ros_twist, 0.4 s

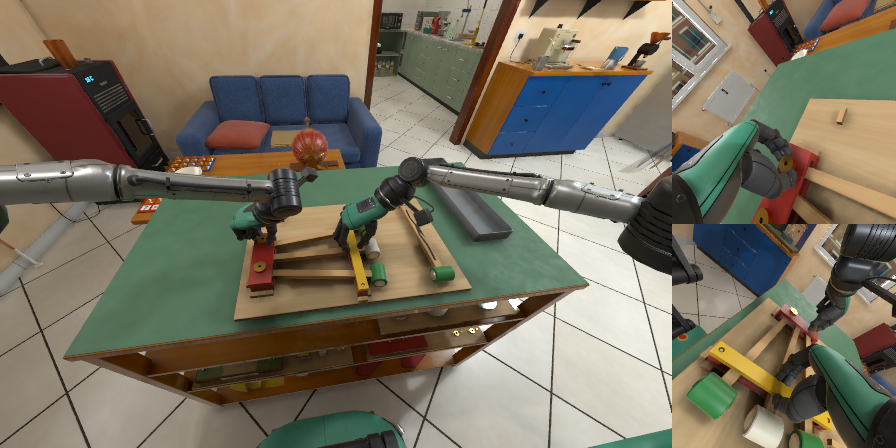R 491 -114 55, 0 6 -100, -1 100 6, 18, tips 15 30 124, 23 63 125, 6 63 125, -10 43 56, -22 42 51. L 532 106 67, 3 3 -100, -60 -80 -4, 19, tips 16 -30 124, 23 -64 125, 6 -64 125, -10 -40 62, -21 -40 56. Base. Head -8 37. Camera 146 -12 484, 70 -11 -71, -14 -99 2

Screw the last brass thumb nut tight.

right_twist: {linear: {x: 0.000, y: 0.000, z: 0.000}, angular: {x: 0.00, y: 0.00, z: 0.00}}
right_gripper: {position: 0.003}
right_thumb: {thumb_x: 0.000, thumb_y: 0.000, thumb_z: 0.000}
right_index: {index_x: 0.000, index_y: 0.000, index_z: 0.000}
right_middle: {middle_x: 0.000, middle_y: 0.000, middle_z: 0.000}
right_ring: {ring_x: 0.000, ring_y: 0.000, ring_z: 0.000}
right_little: {little_x: 0.000, little_y: 0.000, little_z: 0.000}
left_twist: {linear: {x: -0.004, y: -0.001, z: -0.003}, angular: {x: -0.01, y: 0.01, z: -2.08}}
left_gripper: {position: 0.004}
left_thumb: {thumb_x: 0.000, thumb_y: 0.000, thumb_z: 0.000}
left_index: {index_x: 0.000, index_y: 0.000, index_z: 0.000}
left_middle: {middle_x: 0.000, middle_y: 0.000, middle_z: 0.000}
left_ring: {ring_x: 0.000, ring_y: -0.002, ring_z: -0.008}
left_little: {little_x: -0.003, little_y: -0.003, little_z: -0.005}
cmd_vel: {linear: {x: 0.000, y: 0.000}, angular: {z: 0.000}}
head: {pan: 0.00, tilt: 0.00}
